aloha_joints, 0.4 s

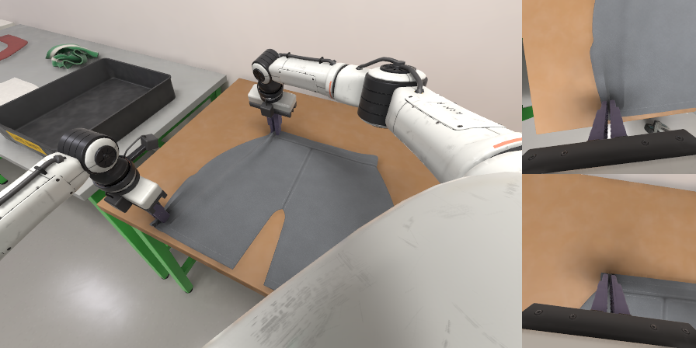R joints 74 38 -83 46 65 -74 75, 631 -462 818, 15 -27 -95, -88 -47 -1, 6. L joints 67 6 -76 68 65 -81 -4, 533 -30 816, 8 -16 -98, -89 -46 0, 6. Torso joints 362. Base. Head -36 49. Camera 132 -45 1329, 54 -38 -75, -58 -81 0
[1.172, 0.109, -1.319, 1.179, 1.141, -1.419, -0.075, 0.05, 1.297, 0.664, -1.445, 0.810, 1.141, -1.286, 1.301, 0.05, 0.362, 0.000, 0.000, 0.000, -0.621, 0.849]

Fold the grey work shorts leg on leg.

[1.198, 0.118, -1.305, 1.247, 1.147, -1.477, -0.017, 0.00, 1.305, 0.718, -1.443, 0.906, 1.126, -1.308, 1.337, 0.05, 0.362, 0.000, 0.000, -0.001, -0.620, 0.849]
